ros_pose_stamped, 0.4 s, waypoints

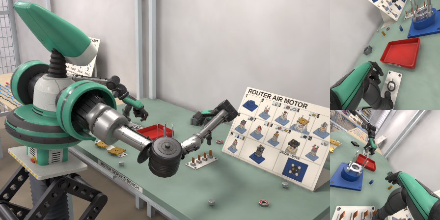R 517 -299 119, 14 30 -94, 39 86 33, 96, tips 15 -12 123, 21 106 124, 4 106 125, -13 107 122, -28 104 102. L 499 135 37, 1 1 -100, -74 67 0, 29, tips 16 -16 107, 16 -77 108, 6 -44 74, -10 -40 66, -21 -39 59. Base. Camera -524 -1233 722, 62 70 -34, 75 -66 1
right_pose: {position: {x: 0.5173, y: -0.2988, z: 0.1193}, orientation: {x: 0.207, y: 0.964, z: 0.164, w: 0.035}}
right_gripper: {position: 0.0960}
right_thumb: {thumb_x: 0.0150, thumb_y: -0.0121, thumb_z: 0.1230}
right_index: {index_x: 0.0211, index_y: 0.1057, index_z: 0.1242}
right_middle: {middle_x: 0.0040, middle_y: 0.1064, middle_z: 0.1253}
right_ring: {ring_x: -0.0125, ring_y: 0.1068, ring_z: 0.1216}
right_little: {little_x: -0.0281, little_y: 0.1044, little_z: 0.1022}
left_pose: {position: {x: 0.4987, y: 0.1352, z: 0.0375}, orientation: {x: -0.407, y: 0.913, z: 0.004, w: 0.005}}
left_gripper: {position: 0.0294}
left_thumb: {thumb_x: 0.0163, thumb_y: -0.0162, thumb_z: 0.1073}
left_index: {index_x: 0.0161, index_y: -0.0774, index_z: 0.1077}
left_middle: {middle_x: 0.0063, middle_y: -0.0438, middle_z: 0.0739}
left_ring: {ring_x: -0.0097, ring_y: -0.0401, ring_z: 0.0657}
left_little: {little_x: -0.0214, little_y: -0.0388, little_z: 0.0594}
base: {forward: 0.0000, left: 0.0000, turn_left: 0.000}

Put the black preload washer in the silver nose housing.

right_pose: {position: {x: 0.5172, y: -0.2989, z: 0.1193}, orientation: {x: 0.207, y: 0.964, z: 0.164, w: 0.035}}
right_thumb: {thumb_x: 0.0149, thumb_y: -0.0120, thumb_z: 0.1231}
right_index: {index_x: 0.0211, index_y: 0.1056, index_z: 0.1243}
right_middle: {middle_x: 0.0039, middle_y: 0.1063, middle_z: 0.1253}
right_ring: {ring_x: -0.0126, ring_y: 0.1067, ring_z: 0.1216}
right_little: {little_x: -0.0282, little_y: 0.1043, little_z: 0.1022}
left_pose: {position: {x: 0.4985, y: 0.1342, z: 0.0054}, orientation: {x: -0.408, y: 0.913, z: 0.004, w: 0.005}}
left_gripper: {position: 0.0297}
left_thumb: {thumb_x: 0.0158, thumb_y: -0.0163, thumb_z: 0.1073}
left_index: {index_x: 0.0160, index_y: -0.0774, index_z: 0.1074}
left_ring: {ring_x: -0.0098, ring_y: -0.0404, ring_z: 0.0662}
left_little: {little_x: -0.0210, little_y: -0.0389, little_z: 0.0596}
base: {forward: 0.0001, left: 0.0000, turn_left: 0.000}
